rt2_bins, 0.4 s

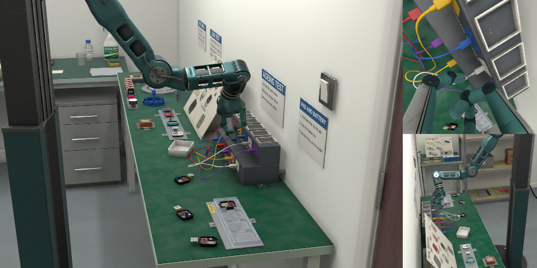R 529 134 131, 23 -5 -97, 65 -74 19, 22, tips 0 -19 147, -18 -11 98, -16 9 153. Base. Camera 383 -1556 775, 1 94 -35, 100 -1 1

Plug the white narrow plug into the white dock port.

0 110 131 147 135 119 100 217 128 128 128 128 128 128 128 128 128 128 128 128
